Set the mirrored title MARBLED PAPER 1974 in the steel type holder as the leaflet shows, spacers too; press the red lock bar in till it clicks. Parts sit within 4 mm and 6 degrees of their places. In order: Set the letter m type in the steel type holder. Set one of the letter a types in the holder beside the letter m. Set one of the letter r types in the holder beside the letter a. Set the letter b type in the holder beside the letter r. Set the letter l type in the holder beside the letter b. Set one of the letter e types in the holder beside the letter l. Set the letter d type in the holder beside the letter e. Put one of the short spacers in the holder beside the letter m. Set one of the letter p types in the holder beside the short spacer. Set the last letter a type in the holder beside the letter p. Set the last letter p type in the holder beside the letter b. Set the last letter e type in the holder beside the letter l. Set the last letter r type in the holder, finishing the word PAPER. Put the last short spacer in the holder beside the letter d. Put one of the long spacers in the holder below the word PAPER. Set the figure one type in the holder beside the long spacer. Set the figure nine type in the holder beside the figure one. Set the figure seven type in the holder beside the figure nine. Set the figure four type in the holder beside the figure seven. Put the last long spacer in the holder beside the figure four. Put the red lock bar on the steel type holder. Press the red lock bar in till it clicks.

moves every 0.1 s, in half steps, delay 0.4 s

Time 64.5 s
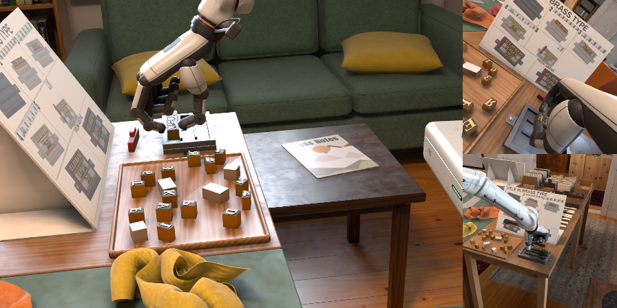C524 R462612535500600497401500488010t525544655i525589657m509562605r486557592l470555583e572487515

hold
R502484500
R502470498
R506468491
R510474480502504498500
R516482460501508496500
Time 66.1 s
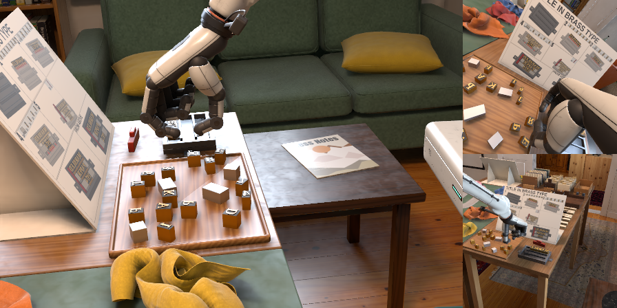C524 R473605506509600498401509505010t525544655i525589657m509562605r486557594l469555585e585480502

R534500414499516494500
R534502414499516496500
R534502414497514496500
R533508422497512496500
R529514431498512498500
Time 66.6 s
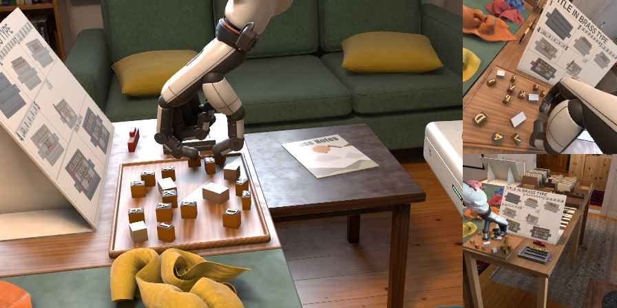C524 R483605481514599497403515520010t525544655i525589657m509562605r486557594l469555585e591478496

R522518447498510498500
R517518462498508498500
R510512478
R506506489
R503502495
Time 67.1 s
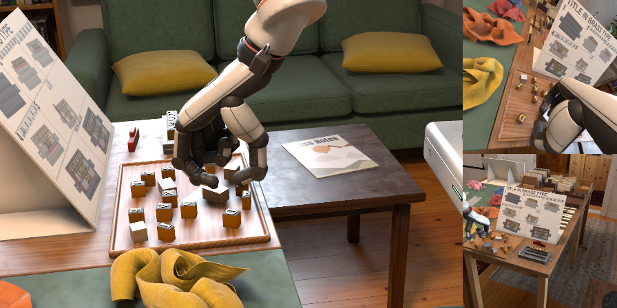C524 R491607459515599495407516532010t525544655i525589657m509562605r486557594l469555585e592478491

hold
hold
R502498502500502500500
hold
hold
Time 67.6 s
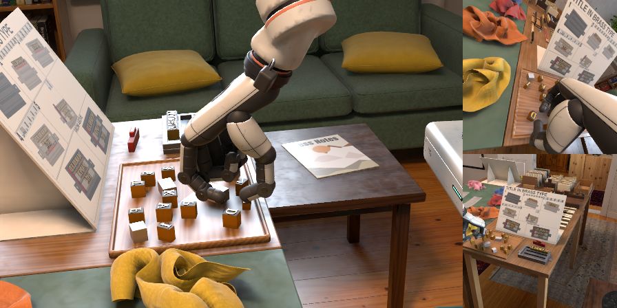C524 R493610454516599494408517534010t525544655i525589657m509562605r486557594l469555585e590479488

hold
hold
R500498502
R501498504
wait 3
R496502489
R489508478
